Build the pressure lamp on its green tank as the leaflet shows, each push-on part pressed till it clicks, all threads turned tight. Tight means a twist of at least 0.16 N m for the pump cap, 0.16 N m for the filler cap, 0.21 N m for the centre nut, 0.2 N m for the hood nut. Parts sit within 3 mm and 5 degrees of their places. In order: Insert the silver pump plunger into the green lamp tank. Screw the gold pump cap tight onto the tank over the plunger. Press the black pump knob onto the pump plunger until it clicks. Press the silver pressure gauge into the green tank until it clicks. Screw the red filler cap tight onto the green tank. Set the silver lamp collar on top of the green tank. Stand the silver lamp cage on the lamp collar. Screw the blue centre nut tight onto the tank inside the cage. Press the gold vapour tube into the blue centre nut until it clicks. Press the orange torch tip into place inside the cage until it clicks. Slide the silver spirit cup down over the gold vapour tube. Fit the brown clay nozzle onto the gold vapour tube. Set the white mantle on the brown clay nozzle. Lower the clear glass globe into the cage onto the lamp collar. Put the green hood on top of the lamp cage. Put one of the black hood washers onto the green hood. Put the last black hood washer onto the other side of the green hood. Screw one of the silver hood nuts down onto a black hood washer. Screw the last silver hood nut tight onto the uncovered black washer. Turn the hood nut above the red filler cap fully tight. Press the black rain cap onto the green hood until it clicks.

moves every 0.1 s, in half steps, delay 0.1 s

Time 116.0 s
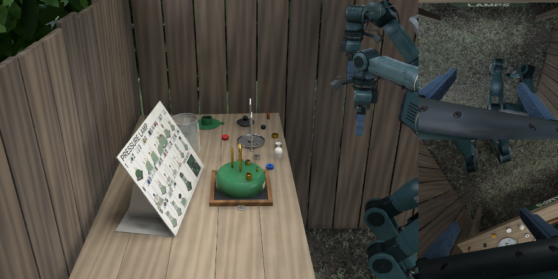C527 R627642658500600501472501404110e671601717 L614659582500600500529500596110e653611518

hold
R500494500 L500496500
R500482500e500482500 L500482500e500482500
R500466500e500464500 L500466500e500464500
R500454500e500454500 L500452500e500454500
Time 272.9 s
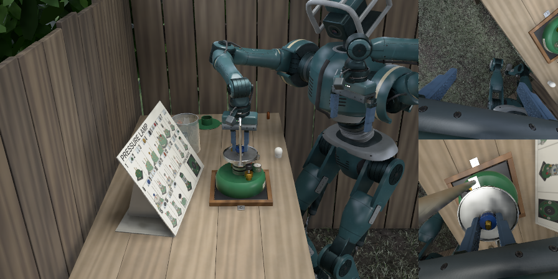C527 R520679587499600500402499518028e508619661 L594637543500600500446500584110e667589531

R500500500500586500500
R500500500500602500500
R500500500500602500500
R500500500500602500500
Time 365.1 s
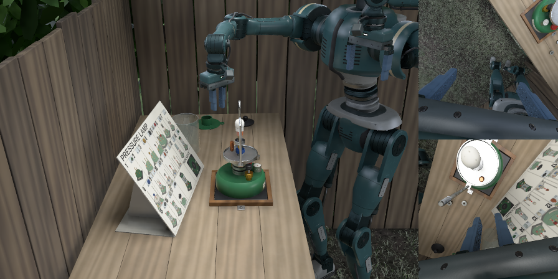C527 R501650608499600500422499438025e521598679 L608608562500600500446500584110e682560550

R435536576500510500500e488508559
R436534574500510500500e490516553
R436534574500510500500e492522550
R435534576500510500500e494516544
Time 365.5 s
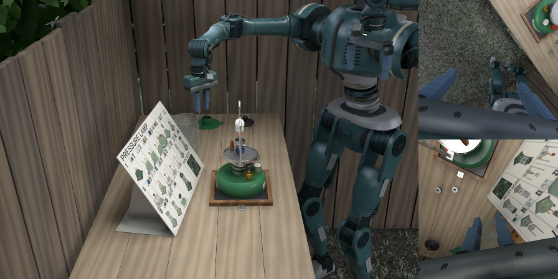C527 R487658624499600500417499444025e518601692 L608608562500600500446500584110e682560550

R435536576500510500500
R436536577500510500500
R436534574500510500500
R436534574500510500500
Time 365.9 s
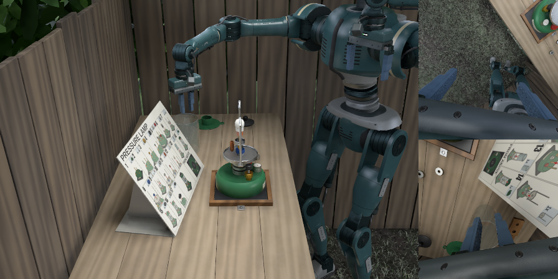C527 R473665640499600500413499450025e517605701 L608608562500600500446500584110e682560550

R437534573500508500500
R443534567500508500500
R463538545
R483542519
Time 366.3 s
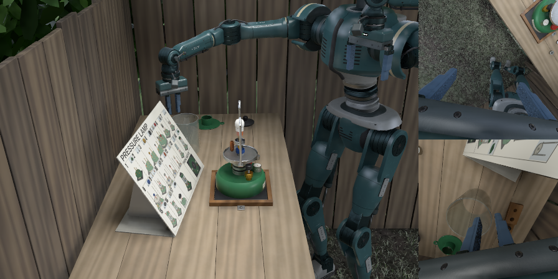C527 R460673655500600500410500456025e517609703 L608608562500600500446500584110e682560550

R494526505
R499508502502502501500
R500500500
hold
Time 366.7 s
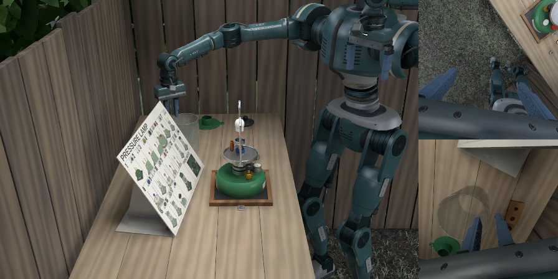C527 R458678657500600501410500457025e517612702 L608608562500600500446500584110e682560550

R501502498
R501518498
R501534498498500499487
R501542498
R500540500
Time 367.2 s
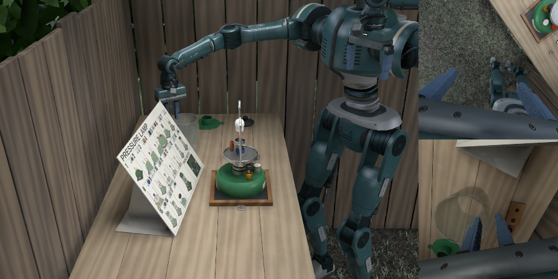C527 R459682656500600500410500457024e518614702 L608608562500600500446500584110e682560550

R500532500
R500522500
hold
hold
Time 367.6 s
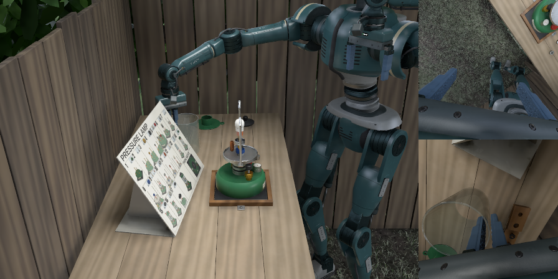C527 R459689656500600500410500457012e518617700 L608608562500600500446500584110e682560550

R500500500
R500500500502500501488
hold
R500500500500500500500
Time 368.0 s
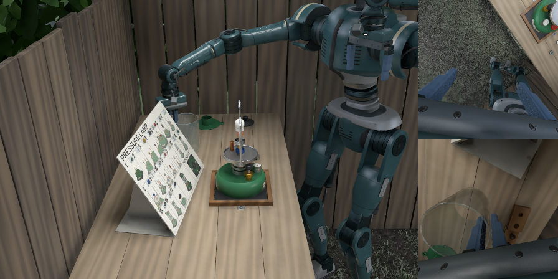C527 R459689656500600501410500456004e518617700 L608608562500600500446500584110e682560550

hold
hold
hold
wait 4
R511476499
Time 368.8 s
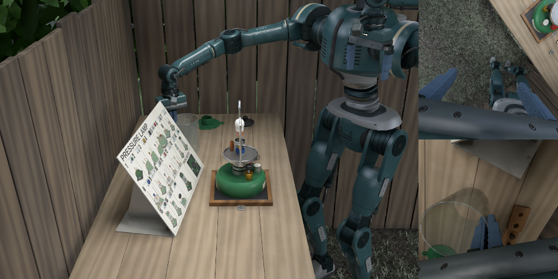C527 R459689656500600500410500456003e518618700 L608608562500600500446500584110e682560550

R524450495
R549436489
R572440482
R581444479
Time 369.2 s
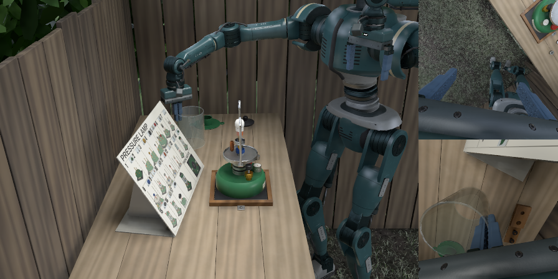C527 R466679655499600500410499457003e518613707 L608608562500600500446500584110e682560550

R584444479
R586444480
R586444480e506470525 Le500500500
R584444479
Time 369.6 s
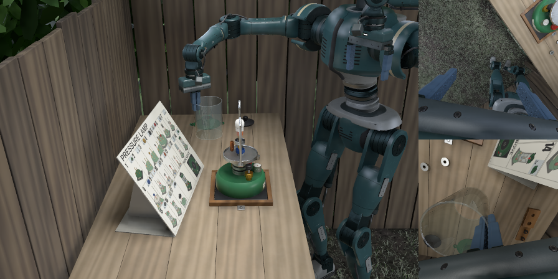C527 R486666650499600500410499457003e519605719 L608608562500600500446500584110e682560550

R584444479
R584444479
R583444480
R572450482
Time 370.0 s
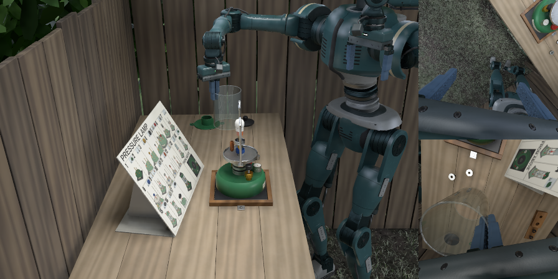C527 R502656647499600500410499457003e519601720 L608608562500600500446500584110e682560550

R554456486
R529456492
R508454496
R500470500
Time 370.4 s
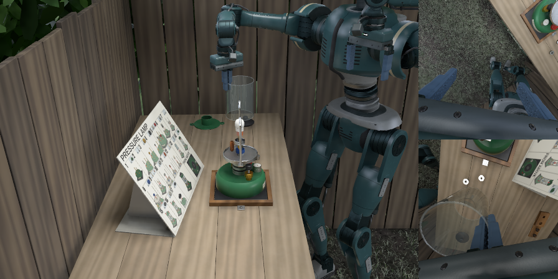C527 R512646644499600500410499457003e520597720 L608608562500600500446500584110e682560550

hold
hold
hold
R500506500e500502500 L500508500e500508500
R500520500e500516500 L500522500e500522500
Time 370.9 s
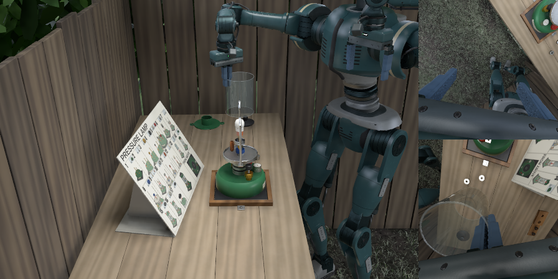C527 R512643644499600500410499457003e520596719 L608608562500600500446500584110e682560550

R500534500e500532500 L500536500e500536500
R501546498e500542500 L500546500e501544498
R501552498e500546500 L500554500e500546497
R500548500e500544500 L500548500e501544498
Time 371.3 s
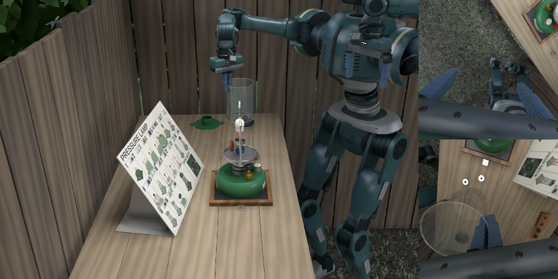C527 R512651644499600500410499457003e520602719 L608616562500600500446500584110e682566549

R500542500e500544500 L500544500e500542500
R500538500e500542500 L500540500e500542500
R500540500e500542500 L501542498e500542500
R500538500e500540500 L501538498e502540501
